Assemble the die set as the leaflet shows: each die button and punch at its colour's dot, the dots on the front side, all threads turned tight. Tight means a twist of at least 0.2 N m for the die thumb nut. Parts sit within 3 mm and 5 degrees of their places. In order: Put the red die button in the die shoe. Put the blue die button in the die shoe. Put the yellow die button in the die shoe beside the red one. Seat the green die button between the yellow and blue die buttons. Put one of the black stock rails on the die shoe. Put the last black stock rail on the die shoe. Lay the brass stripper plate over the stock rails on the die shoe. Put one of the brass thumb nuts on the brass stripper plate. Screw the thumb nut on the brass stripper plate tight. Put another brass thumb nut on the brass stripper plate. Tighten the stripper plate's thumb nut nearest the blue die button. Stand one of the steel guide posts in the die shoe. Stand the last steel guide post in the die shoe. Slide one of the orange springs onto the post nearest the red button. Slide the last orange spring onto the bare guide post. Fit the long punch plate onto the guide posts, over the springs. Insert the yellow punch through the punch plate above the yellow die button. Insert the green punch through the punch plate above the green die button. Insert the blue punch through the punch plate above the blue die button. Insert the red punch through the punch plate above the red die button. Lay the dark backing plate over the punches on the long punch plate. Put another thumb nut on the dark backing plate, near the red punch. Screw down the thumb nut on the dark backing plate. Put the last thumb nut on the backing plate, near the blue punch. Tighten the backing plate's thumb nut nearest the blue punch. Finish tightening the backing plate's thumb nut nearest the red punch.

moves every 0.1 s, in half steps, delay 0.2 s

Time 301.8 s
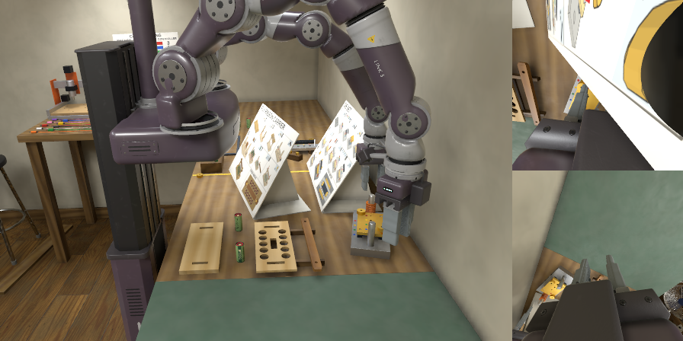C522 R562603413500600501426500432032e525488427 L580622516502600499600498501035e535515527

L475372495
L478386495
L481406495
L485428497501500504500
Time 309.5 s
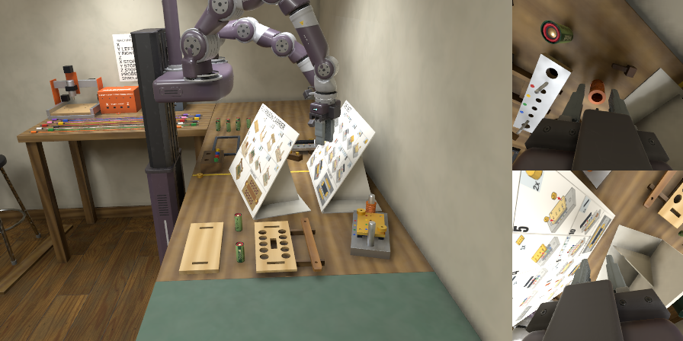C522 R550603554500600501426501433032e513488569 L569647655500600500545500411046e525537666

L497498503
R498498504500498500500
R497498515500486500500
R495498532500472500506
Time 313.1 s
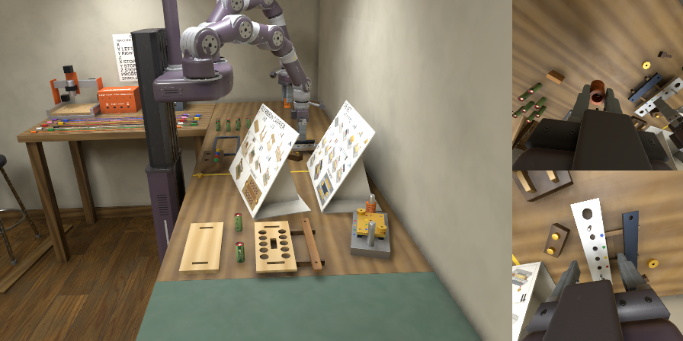C522 R545640675499600499498501600071e510531644 L534612741500600500545500411029e505493723

hold
hold
R497498497
hold
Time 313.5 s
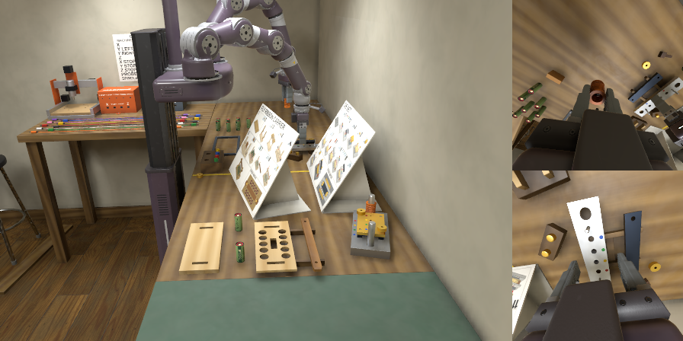C522 R545642675500600500498500600071e510533644 L533612741500600500545500411029e505494723

hold
hold
R497498497 L497498497
R498498494 L498498494
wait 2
L499496498
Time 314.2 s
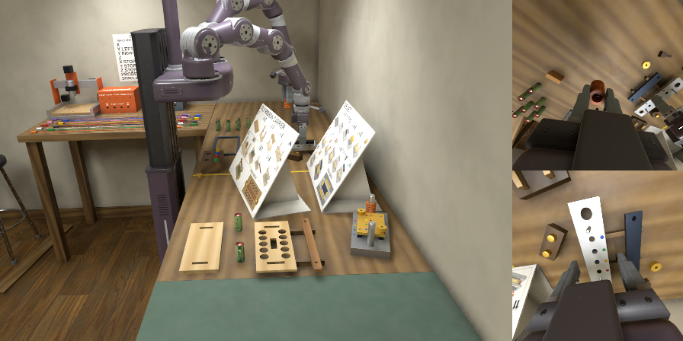C522 R545642675500600500498500600071e510532644 L533612741500600500545500411029e505494722

R499498498
R497504497500500500494
R498518494
R496530493
R498530494
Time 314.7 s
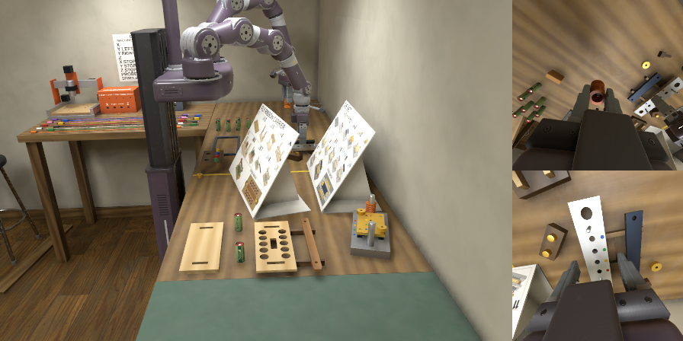C522 R545643675500600500498500600065e510534644 L534612741500600500545500411029e505493722

R497524497
R497516497
R497508497
R499502498
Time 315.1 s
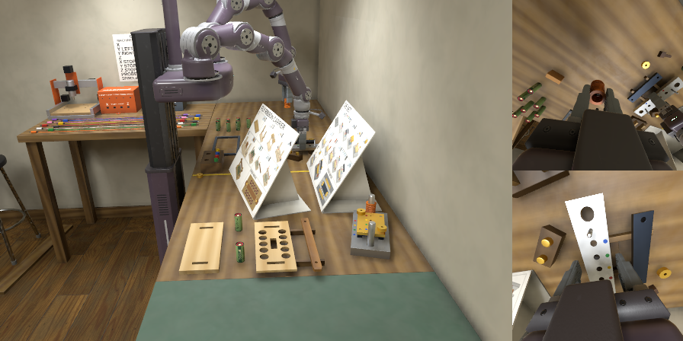C522 R545649674500600500498500600065e509540644 L534612741500600500545500411029e505493722

R499500498502500499472
hold
hold
hold
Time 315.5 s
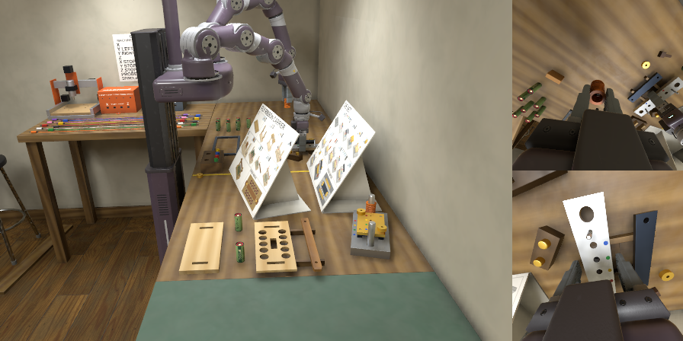C522 R545650674500600500498500600049e509541644 L534612741500600500545500411029e505493722

R497490497
R497472497
R499442498
R496412495500502500500
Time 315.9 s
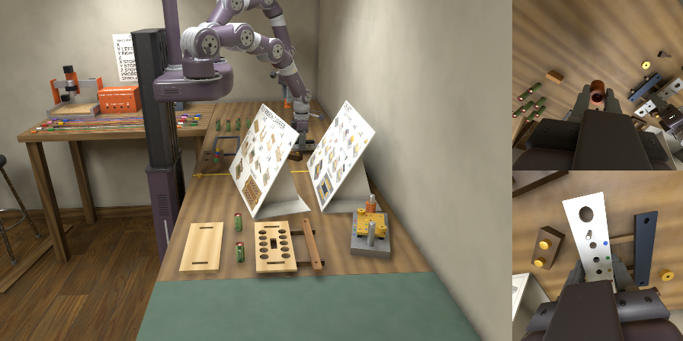C522 R545648674500600500498500600050e510538644 L534612741500600500545500411029e505493722

R496392485498510501500
R493384467498520501500
R489384449498530501500
R488388438500538503500
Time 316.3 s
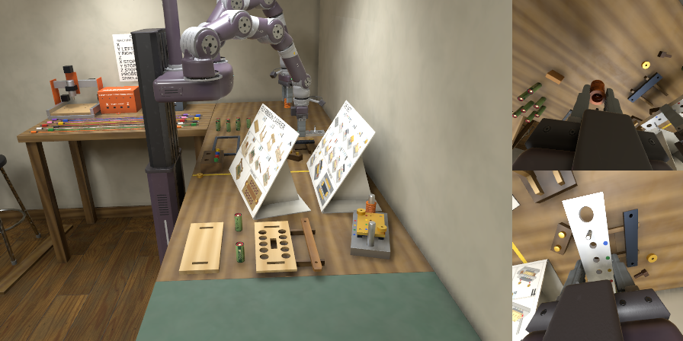C522 R544628671501600500506499600050e510516642 L534612741500600500545500411029e505493722

R486394429500544503500
R484400420498550501500
R482412409498558501500
R479432396497566503500
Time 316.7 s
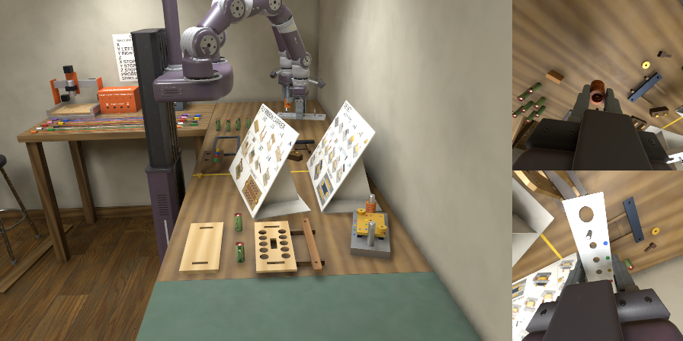C522 R542608659501600501532499595050e508498635 L534612741500600500545500411029e505493722

R477446387497572503500
R477450381498574501500
R476452380498576501500
R477452381498576501500
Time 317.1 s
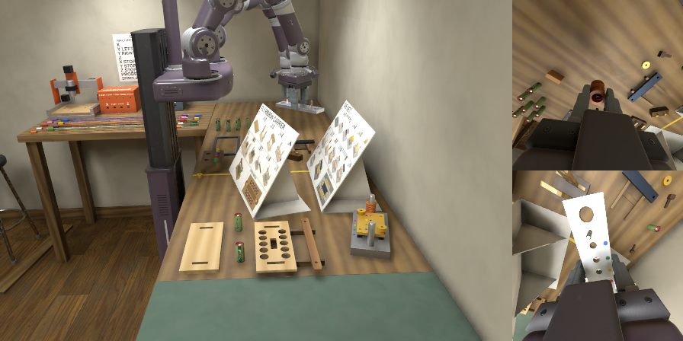C522 R537593634501600501578499563050e502478617 L534612741500600500545500411029e505494723

R477456381498576501500
R477462381498576501500
R476470380498576501500
R476480380498576501500
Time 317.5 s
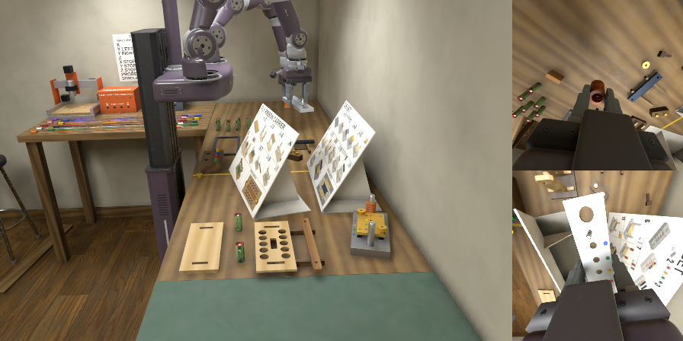C522 R533585609501600501599499511050e496468601 L534612741500600500545500411029e505494723

R477490381498576501500
R477496381498576501500
R478498388498572501500
R481498404497562503500
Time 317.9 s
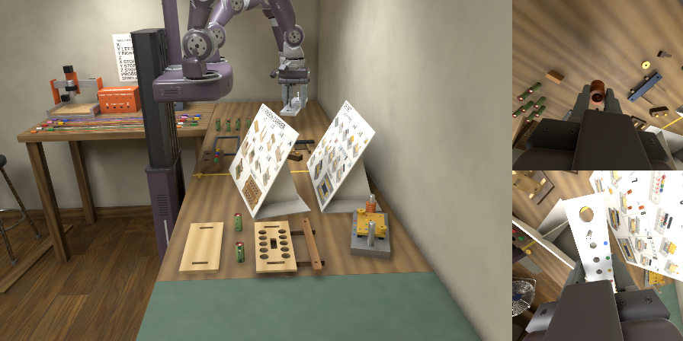C522 R528582584501600501590500457050e492465588 L534612741500600500545500411029e505494723

R483496423497548503500
R488496445497536500500
R492498465499522498500
R496498485500510500500
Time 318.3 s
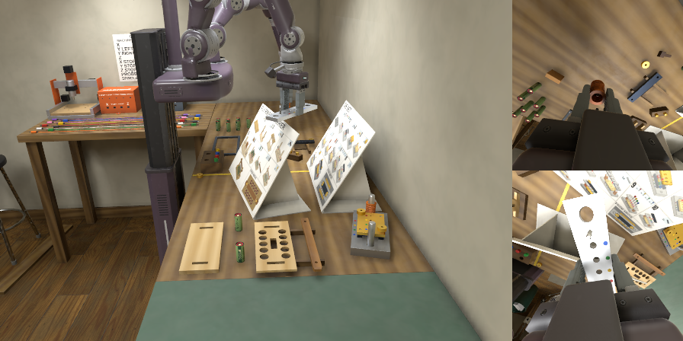C522 R525582568500600500568500427050e490465579 L534611741500600500545500411029e505494723

hold
R499496498
hold
B500499500
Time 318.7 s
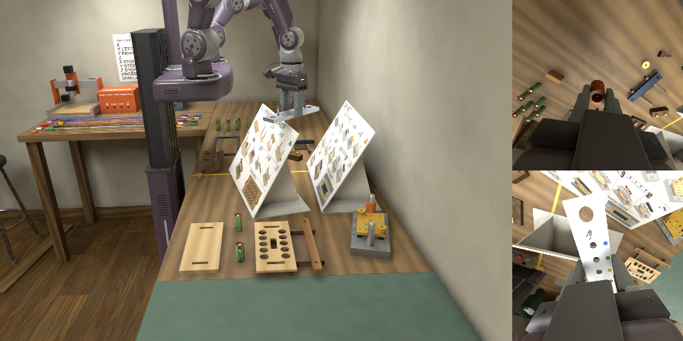C522 R525582566500600500565500424050e490466578 L534612741500600500545500411029e505494723

B500494500
B501487500
R498498494500500500500 B501479500
B501471500
B502465500
